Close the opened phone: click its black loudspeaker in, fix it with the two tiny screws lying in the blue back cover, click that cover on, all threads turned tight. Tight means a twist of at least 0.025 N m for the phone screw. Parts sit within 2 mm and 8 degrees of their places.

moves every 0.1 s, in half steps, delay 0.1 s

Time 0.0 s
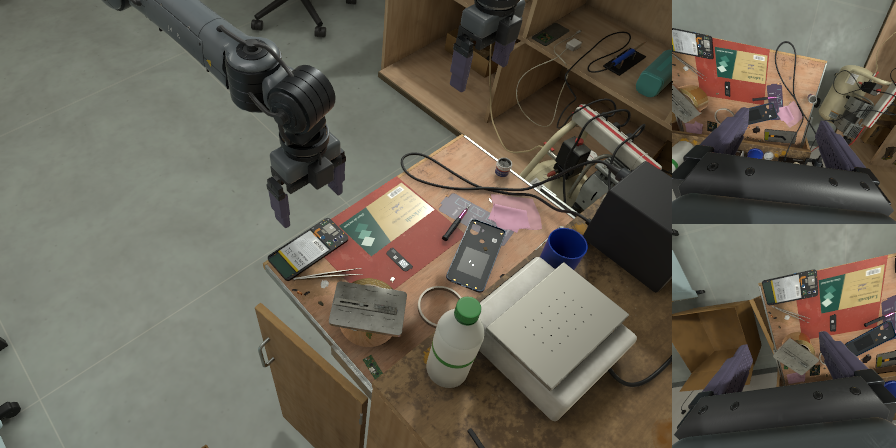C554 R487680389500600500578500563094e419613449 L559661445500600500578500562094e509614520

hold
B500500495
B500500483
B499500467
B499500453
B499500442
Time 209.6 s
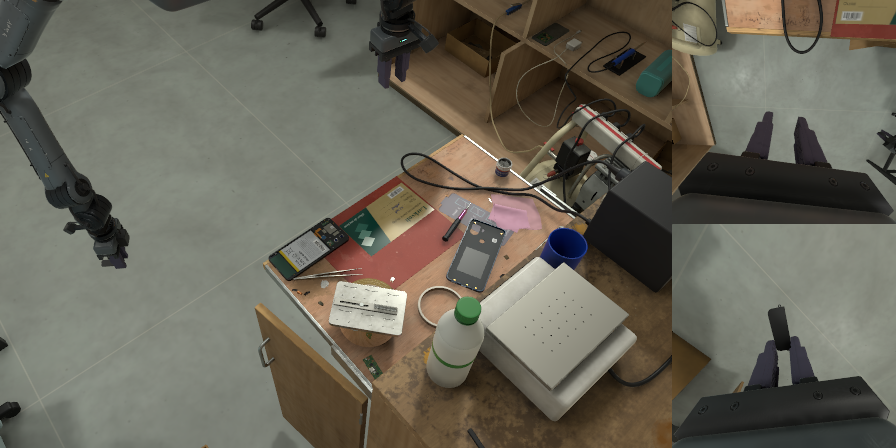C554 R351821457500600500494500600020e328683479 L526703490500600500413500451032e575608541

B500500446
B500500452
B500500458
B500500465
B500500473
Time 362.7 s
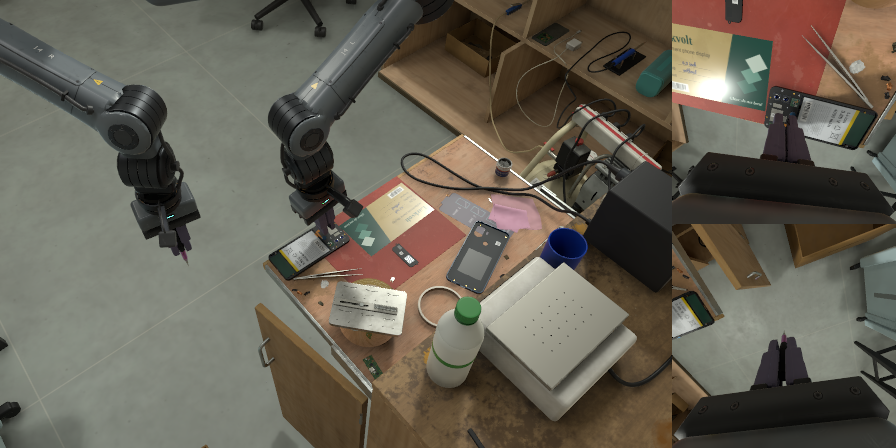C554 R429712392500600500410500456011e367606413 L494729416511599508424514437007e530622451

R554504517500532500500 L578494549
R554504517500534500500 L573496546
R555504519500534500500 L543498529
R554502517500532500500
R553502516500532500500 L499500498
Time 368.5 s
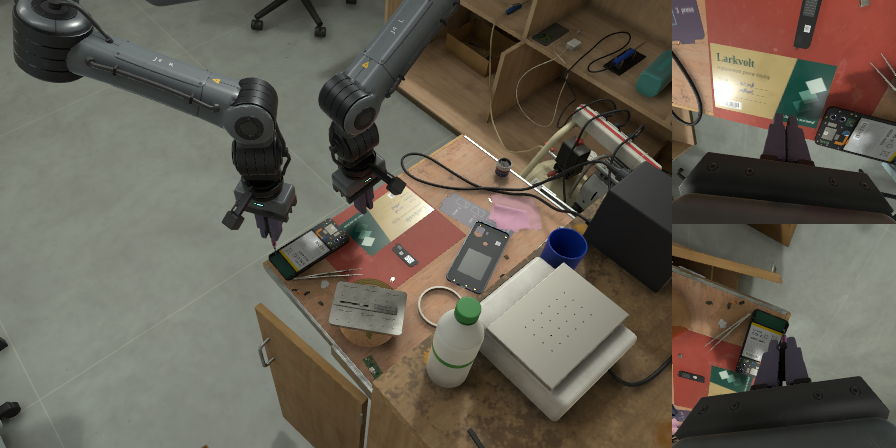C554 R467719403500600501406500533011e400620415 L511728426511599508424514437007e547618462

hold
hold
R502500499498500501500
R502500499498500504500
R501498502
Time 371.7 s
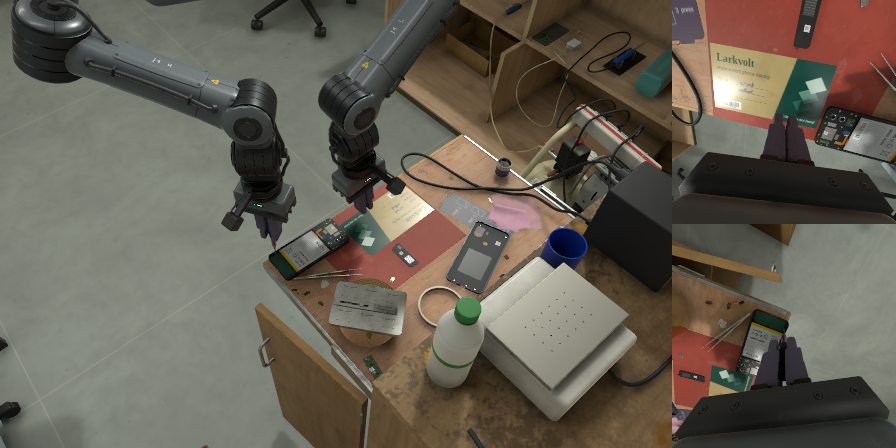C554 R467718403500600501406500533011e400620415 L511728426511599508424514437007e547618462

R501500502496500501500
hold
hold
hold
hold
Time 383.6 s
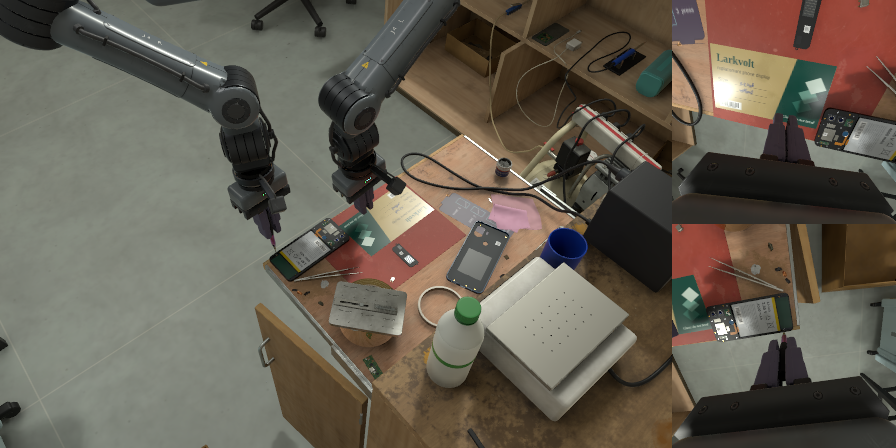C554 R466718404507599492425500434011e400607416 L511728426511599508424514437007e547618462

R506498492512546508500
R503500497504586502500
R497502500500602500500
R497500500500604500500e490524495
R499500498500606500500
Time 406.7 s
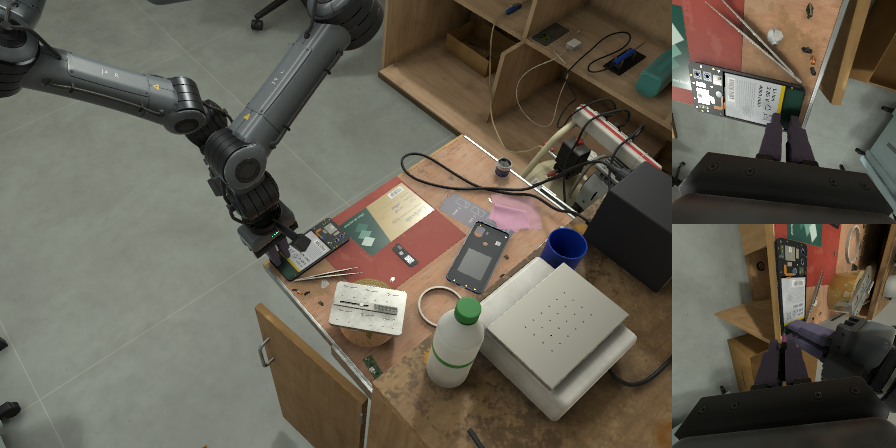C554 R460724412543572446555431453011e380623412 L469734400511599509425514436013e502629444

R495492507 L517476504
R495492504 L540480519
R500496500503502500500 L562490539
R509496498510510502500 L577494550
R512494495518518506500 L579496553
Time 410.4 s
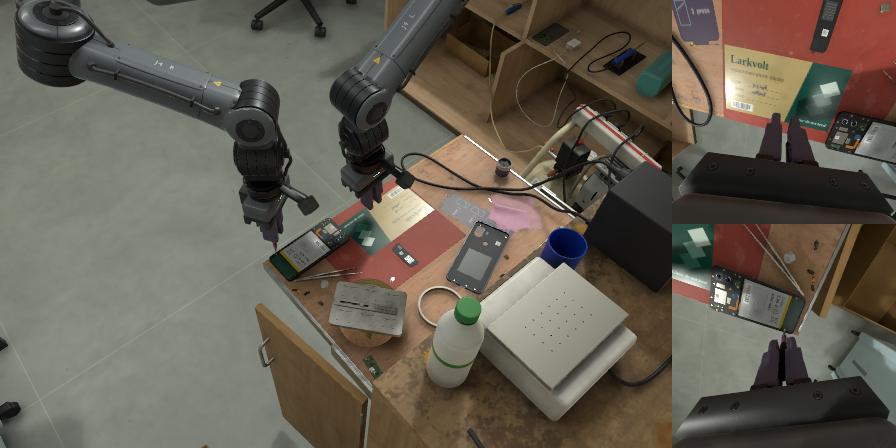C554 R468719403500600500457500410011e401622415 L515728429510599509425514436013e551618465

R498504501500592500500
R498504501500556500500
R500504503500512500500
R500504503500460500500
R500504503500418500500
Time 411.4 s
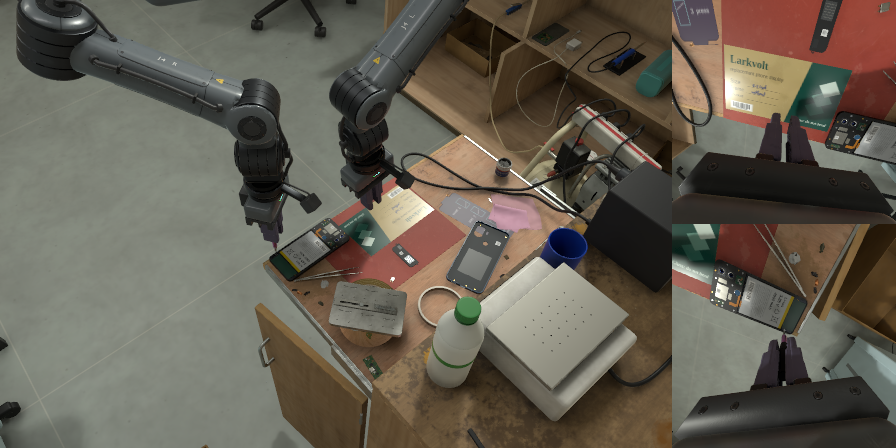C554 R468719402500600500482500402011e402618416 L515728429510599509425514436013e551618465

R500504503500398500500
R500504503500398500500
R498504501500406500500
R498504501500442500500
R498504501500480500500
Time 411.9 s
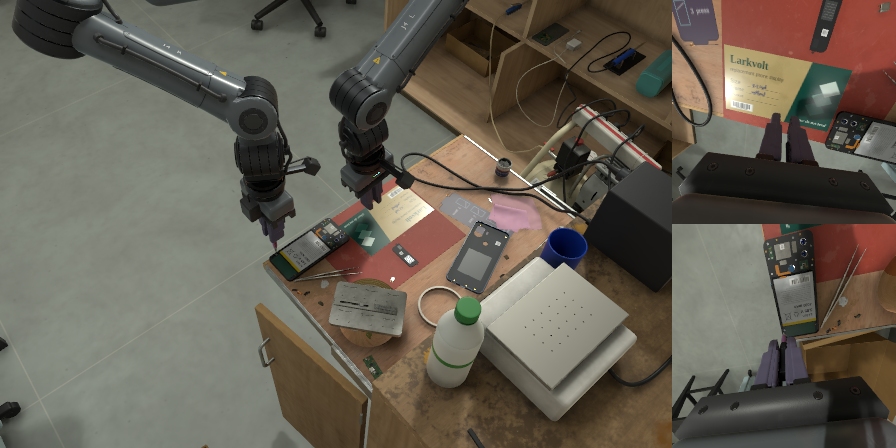C554 R468719403500600500570500429011e405611417 L515728429510599509425514436013e551618465

hold
hold
hold
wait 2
R497504505492500494500
R492504509485500489500
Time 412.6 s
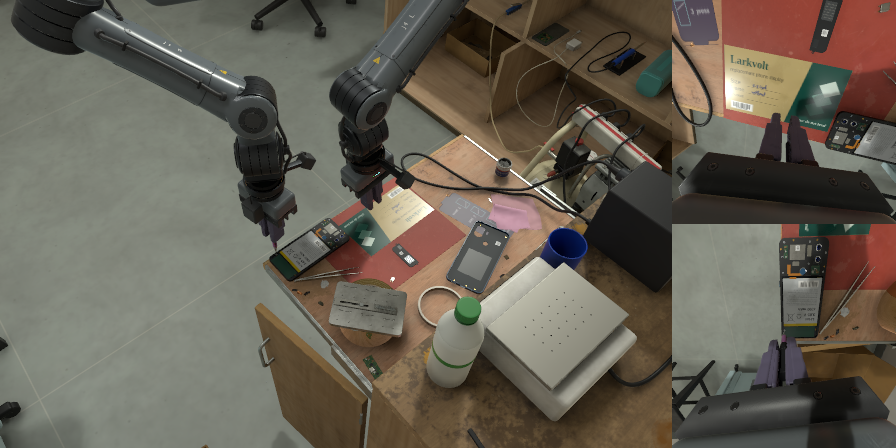C554 R467719403501600499576499435011e405610417 L515728429510599509425514436013e551618465

R491506511483500486500
R489506512484502485500
R490506513484502485500
R492506512486500486500
R496506508492500494500
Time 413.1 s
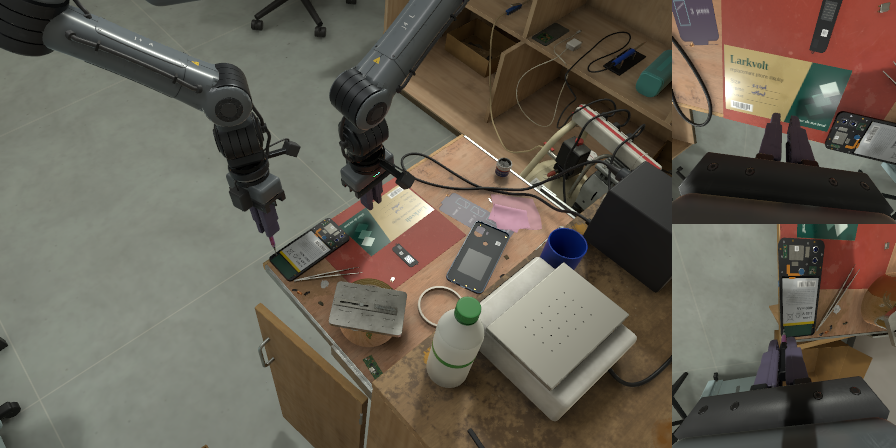C554 R465719406515597481575477438011e395608415 L515728429510599509425514436013e551618465

R498504504499502498500
hold
hold
hold
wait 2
R497504505493500495500
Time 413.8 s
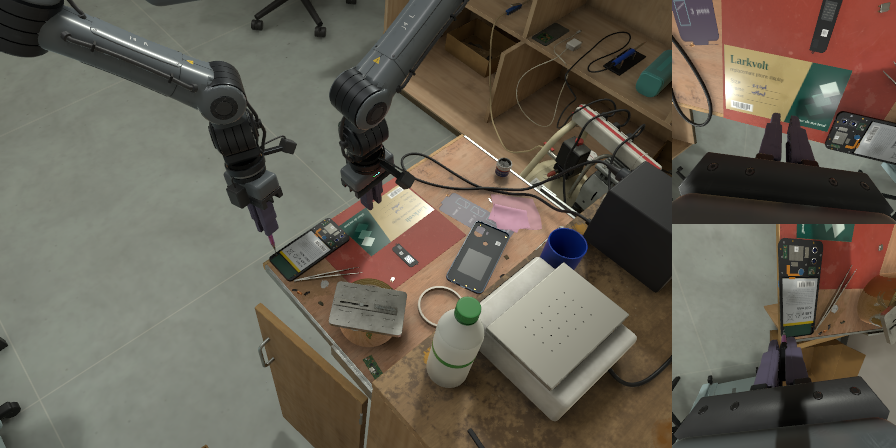C554 R465720406517596479574473438011e394608414 L515728429510599509425514436013e551618465

R493506511488500489500
R492508512486500486500
R491508511486502486500
R492508509485502489500
R494508508487500490500
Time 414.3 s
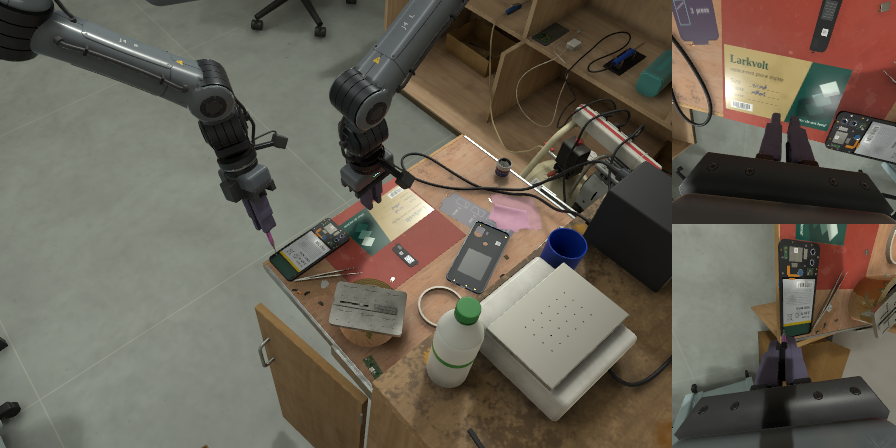C554 R463720408527591467570459442011e390609413 L515728429510599509425514436013e551618465

R495506507492500494500
hold
hold
hold
hold
hold
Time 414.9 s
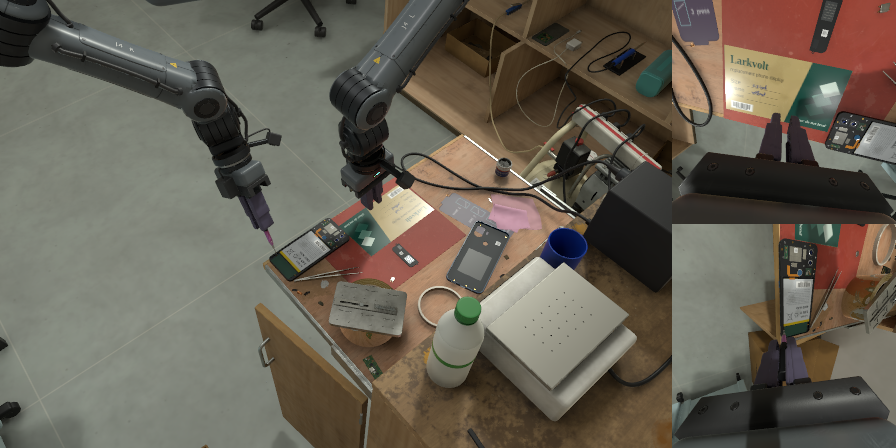C554 R462721409531586461568451446011e388611413 L515728429510599509425514436013e551618465

hold
R497506503495500494500e489516496
R495508507488500489500e475536492
R492510509485502489500e475542495
R494510508487502488500e474540494
R495510507487500488500e469540497
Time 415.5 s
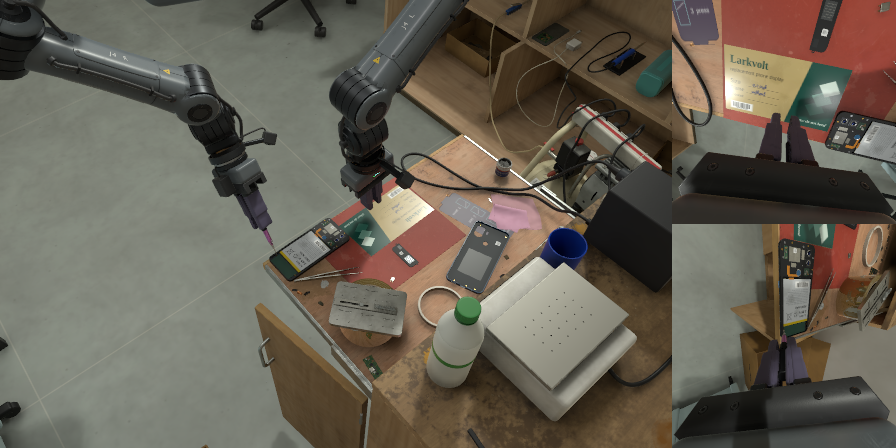C554 R462722410537580454564442450011e384617412 L515728429510599509425514436013e551618465

R494510505488500489500e477530501
R495508504492500494500
hold
R500502500
hold
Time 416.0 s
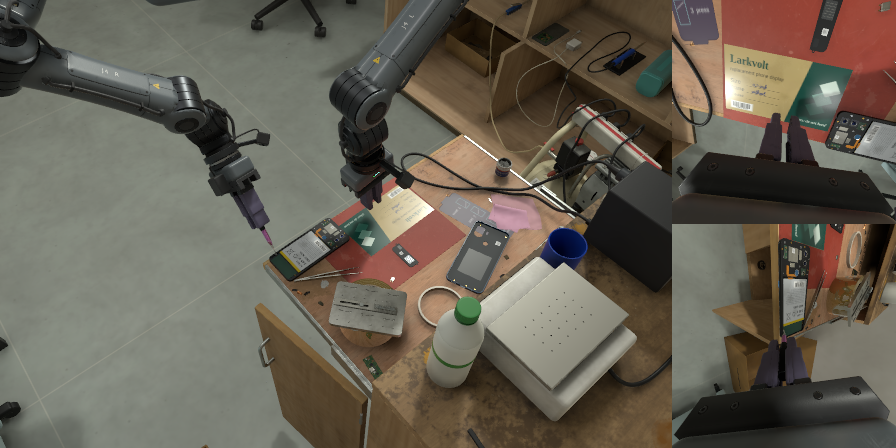C554 R461724412544572446559432457011e380622412 L515728429510599509425514436013e551618465

hold
hold
hold
L462502474
L425502448e433508446
L407504440e415508441
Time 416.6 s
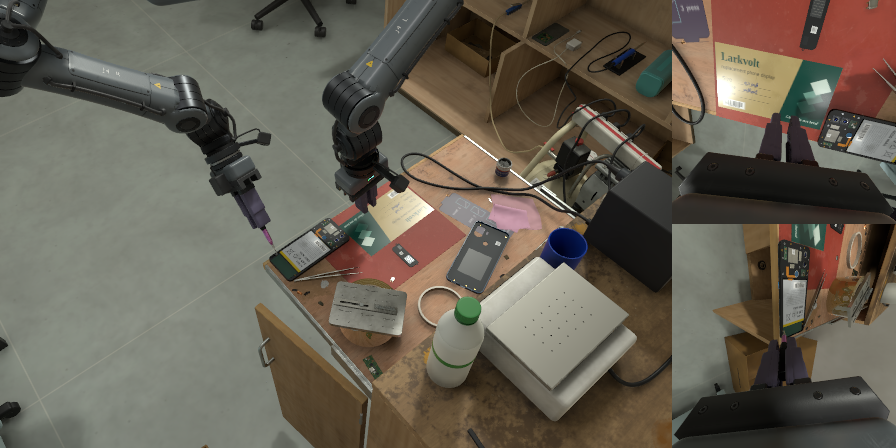C554 R461724412543572446559432457011e380622412 L509728426510599509425514436013e548619463

L409504439
L413504440
L414502442
L417504445
L423506450
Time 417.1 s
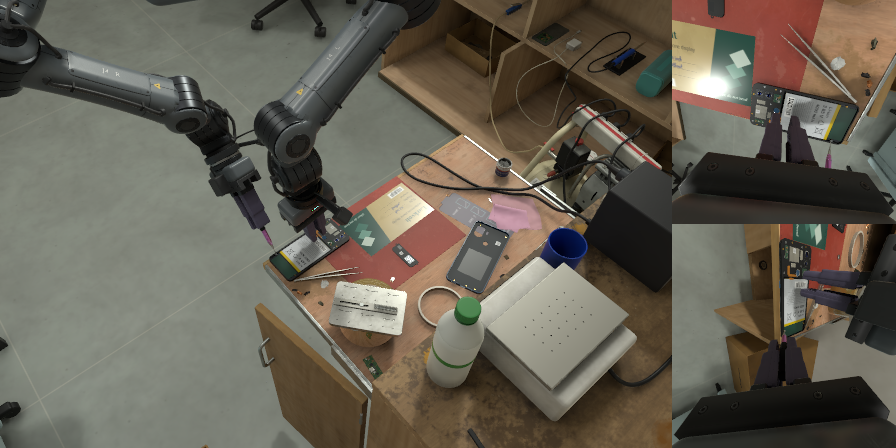C554 R461724412543572446559432456011e380623412 L484729409510599509425514436013e524623449

R500500500 L438510461
L453514472
L469516482
L477516488
L488510495
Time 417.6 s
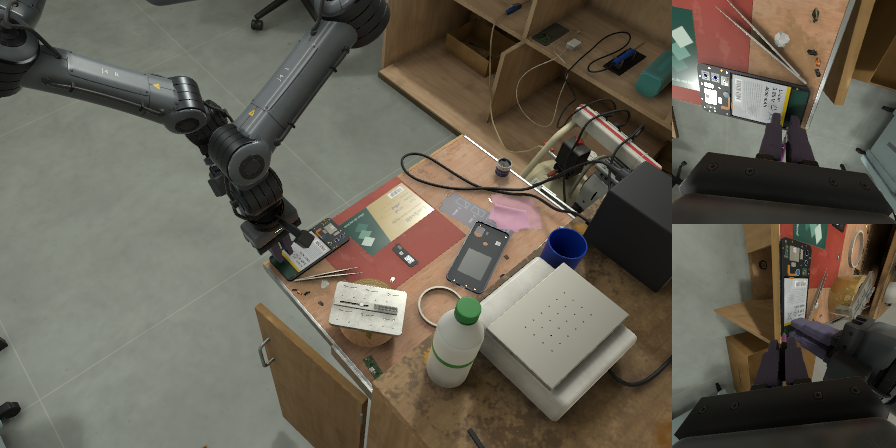C554 R460724411543572446559432456011e380623412 L470733401510599509425514436013e504628445

L496504498
hold
hold
hold
hold
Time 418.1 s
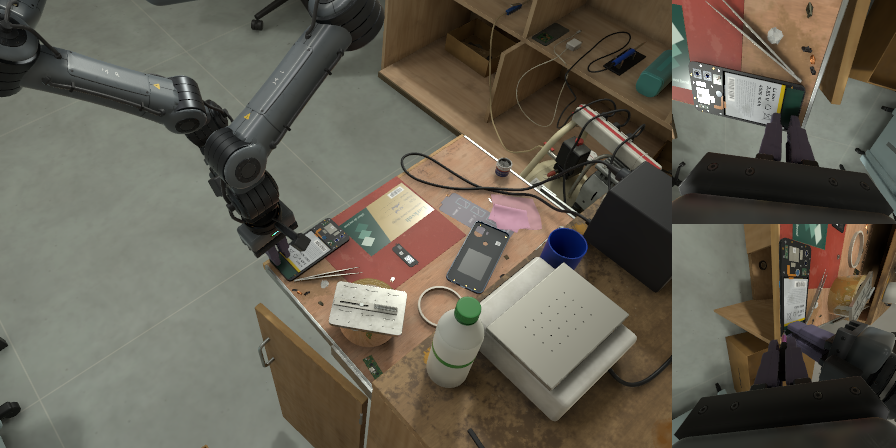C554 R460724411543572446559432456011e380623412 L469733400510599509425514436013e502629445

hold
hold
hold
hold
hold
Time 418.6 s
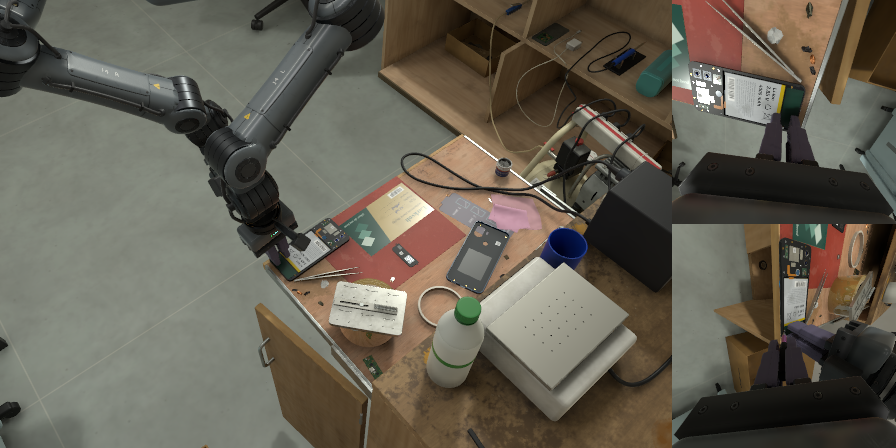C554 R460724411543572446559432456011e380623412 L469733400510599509425514436013e502629445

hold
hold
hold
hold
hold
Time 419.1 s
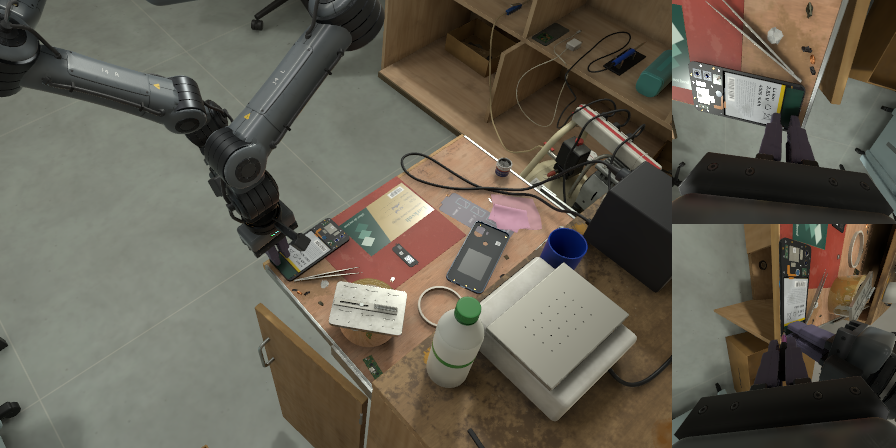C554 R460724411543572446559432456011e380623412 L469733400510599509425514436013e502629445

L500500500500500500496
L500502500
hold
hold
hold
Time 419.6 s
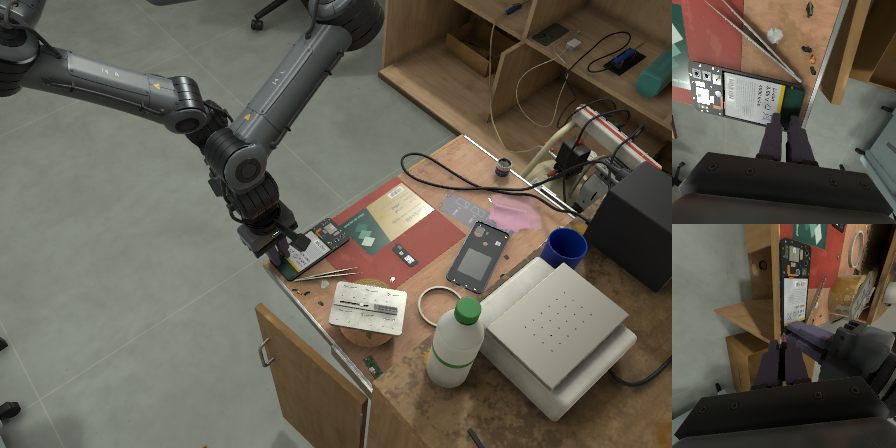C554 R460724412543572446559432456011e380623412 L469734400510599509425514436010e502629445

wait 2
L500502500
hold
L500502500
L500502500
hold
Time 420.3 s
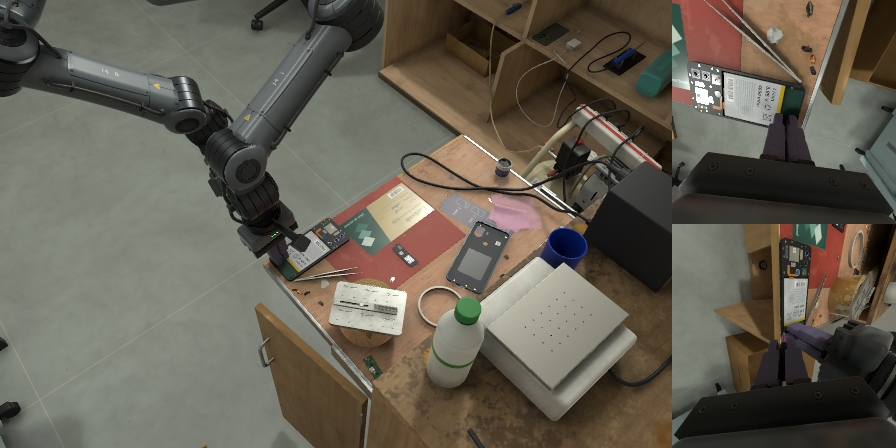C554 R460724412543572446559432456011e380623412 L469734400510599509425514436007e502630445

L500502500
L500502500
L500502500
hold
hold
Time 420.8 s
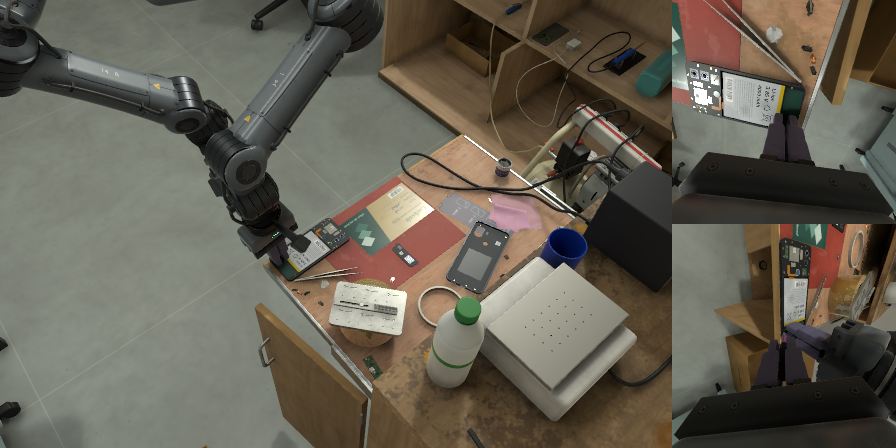C554 R460724411543572446559432456011e380623412 L469735400510599509425514436007e502630445

hold
hold
hold
hold
hold
hold
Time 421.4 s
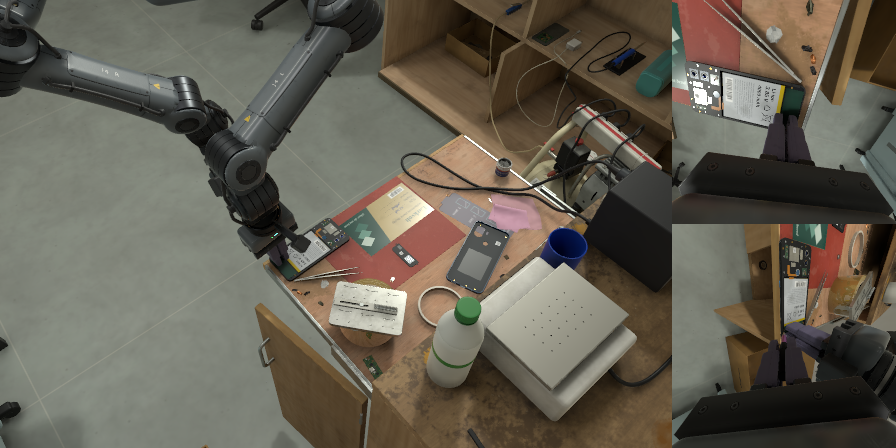C554 R460724411543572446559432456011e380623412 L469735400510599509425514436007e502630445

L500502500
L500504500
hold
L500502500
L500504500
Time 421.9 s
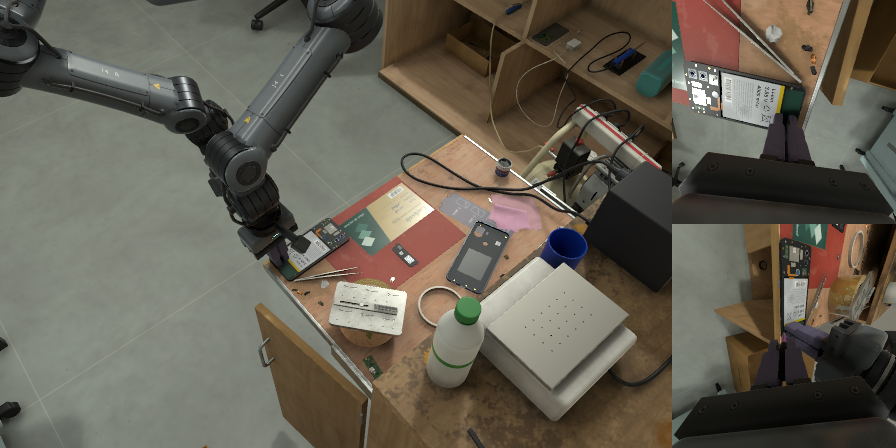C554 R460724412543572446559432456011e380623412 L469735400510599509425514436007e501630445

hold
hold
hold
hold
hold
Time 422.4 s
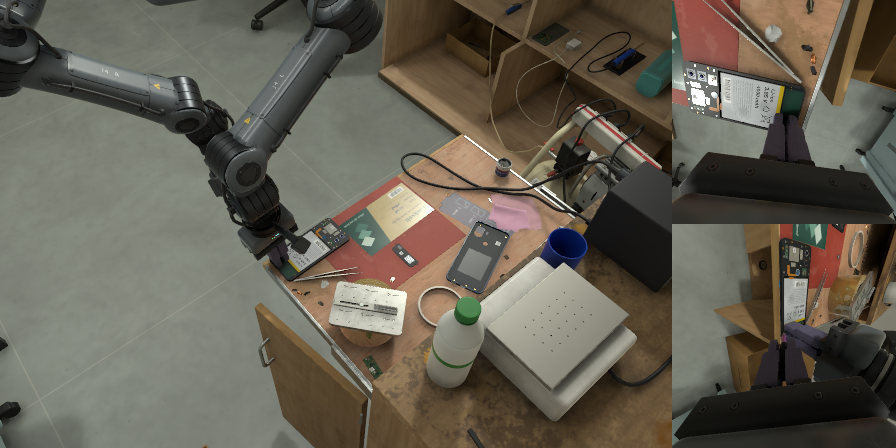C554 R460724411543572446559432456011e380623412 L469736400510599509425514436007e501631445

hold
L500502500500500500503
L500502500500500500503
L500502500500500500503
L500502500500500500503
L500502500500500500503
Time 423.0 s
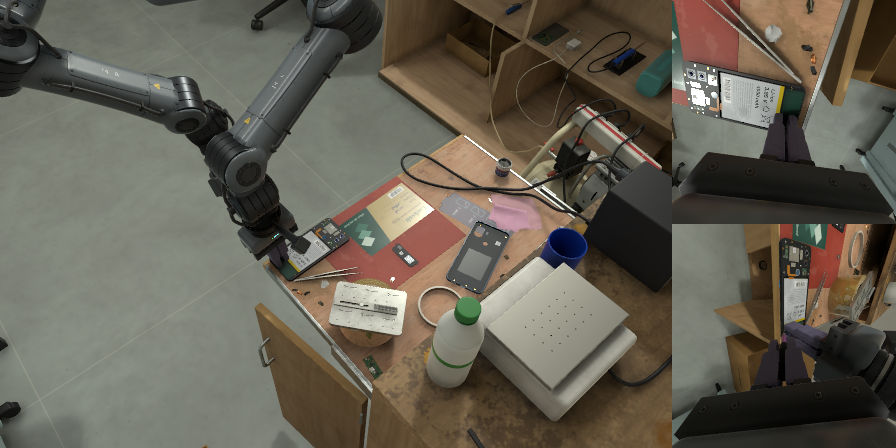C554 R460724411543572446559432456011e380623412 L469736400511599509425514436007e501631445

L501502502500500500496
hold
hold
hold
hold
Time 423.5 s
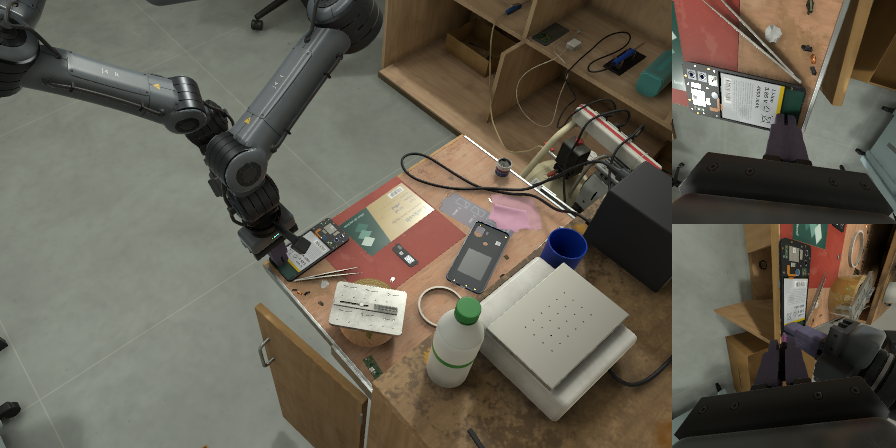C554 R460724411543572446559432456011e380623412 L469736400510599509425514436003e501631445

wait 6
L500500500
hold
L500498500
hold
L500498500
L500498500
L500498500
hold
hold
hold
hold
R498498501
hold
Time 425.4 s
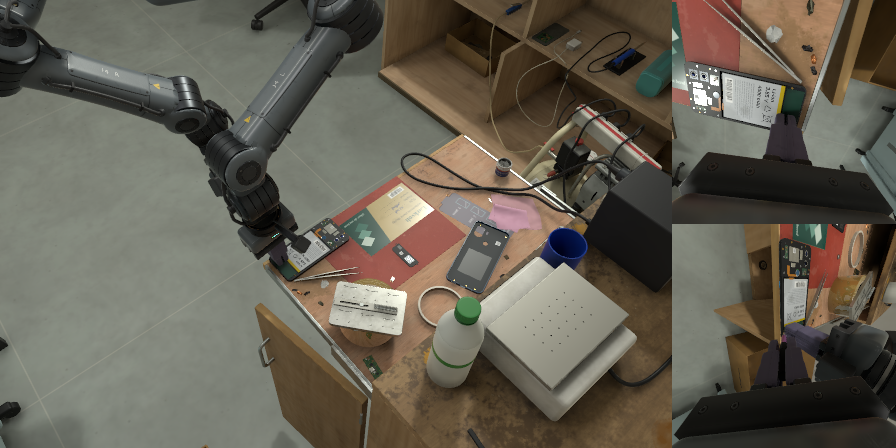C554 R460724411543572446559432456011e380623412 L469735400510599509425514436003e502630445

R497496503
R498494504
R495492507 L500498500
R492488509 L500496500
R489482512 L502494499
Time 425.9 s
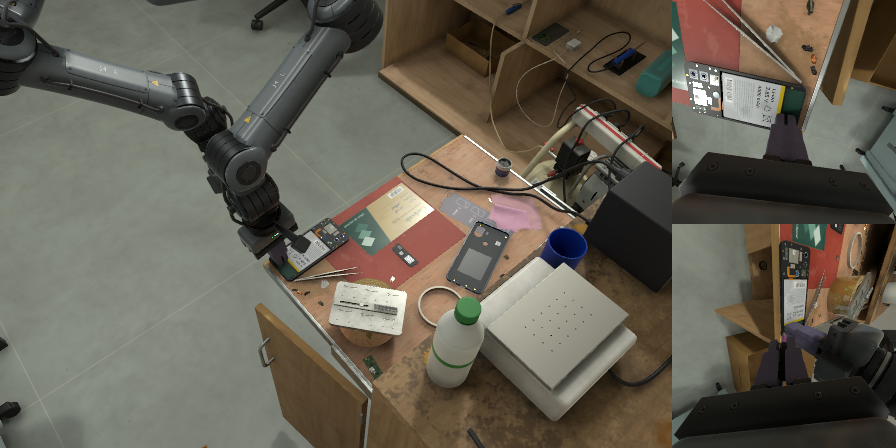C554 R460723413543572446559432457011e379622412 L469735400510599509425514436003e502630445

R488480513 L502494499
R494488508 L503494495
L505496493
R500500500 L506496492
L506496492
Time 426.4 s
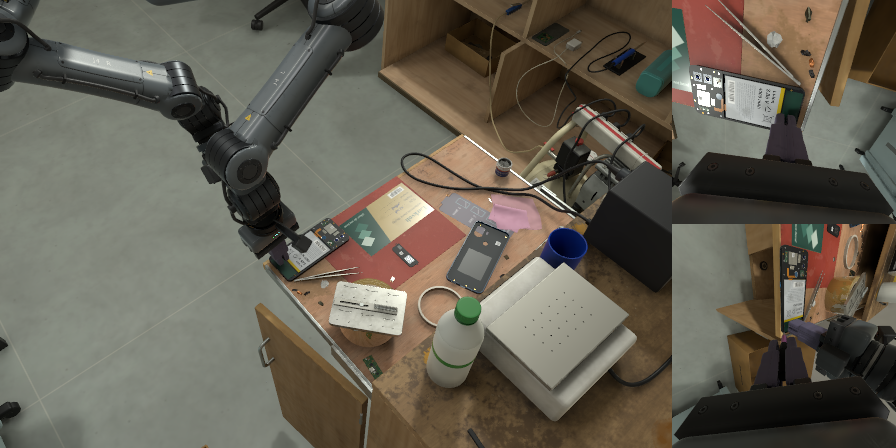C554 R458719415543572446559432457011e377621411 L470733399510599509425514436003e502629445

hold
L500498500
hold
hold
hold
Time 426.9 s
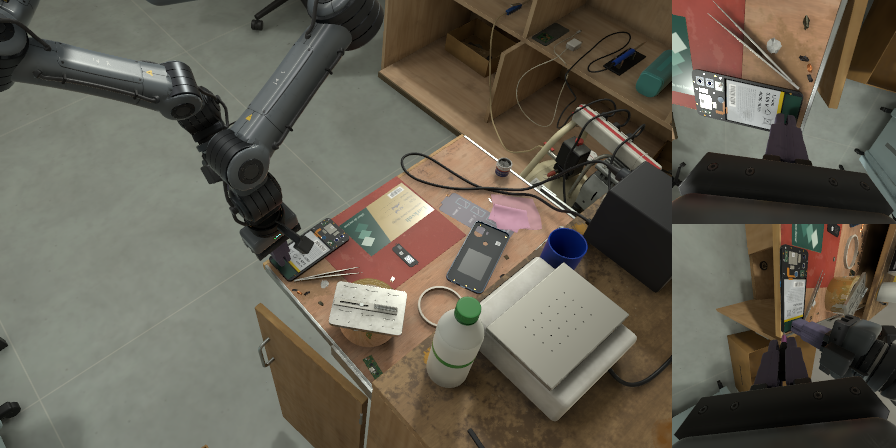C554 R457719415543572446559432456011e377621411 L471733398510599509425514436003e502629444

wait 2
L517494499
L533488498
L546490508497500503500
L554496517495500504500e573478512
L560500525497500505500
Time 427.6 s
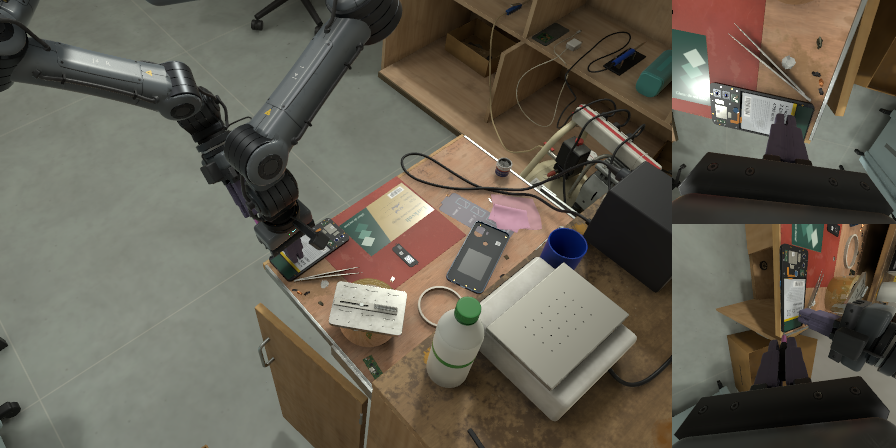C554 R457719415543572446559432457011e377621411 L479731399509599507424512435003e509627445

L560502528497500505500
L560502528497500505500
L560502528497500505500
L563502528497500505500
L563502528497500505500
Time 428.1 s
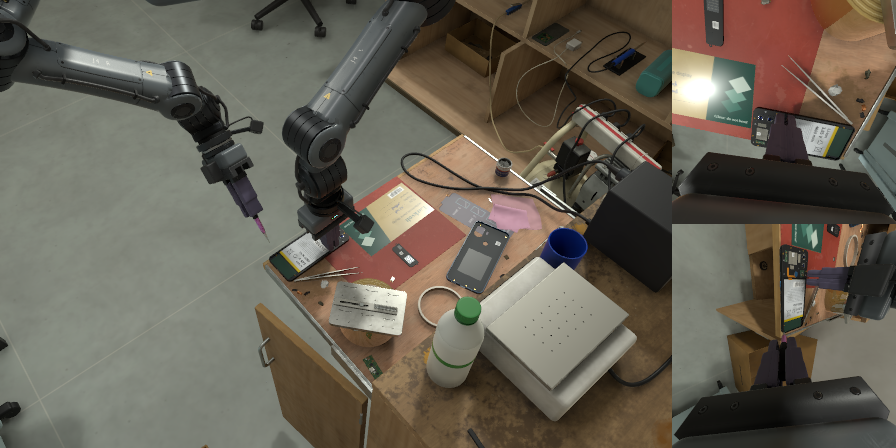C554 R457719415543572446559432457011e377621411 L496731407504600504424506435003e530623452

L560502528497500505500
L556504526495500504500
L547508521497500503500
R500500500 L533512514
L515514508498500501500
